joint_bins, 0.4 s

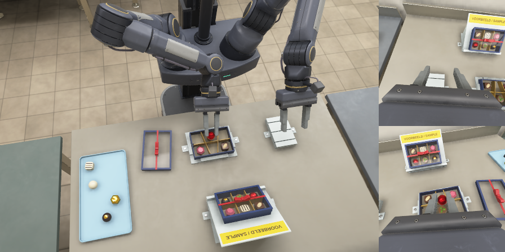R joints 19 39 57 126 66 -70 110, 499 -116 88, 78 -13 -62, -16 -99 0, 22. L joints -27 20 -11 106 125 -26 52, 560 136 147, 67 -3 -74, -4 -100 0, 60. Torso joints 479. Camera 827 -290 851, -43 12 -89, 22 97 3

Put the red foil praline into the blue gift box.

109 143 123 131 116 125 133 46 128 128 128 128 128 128 128 138 128
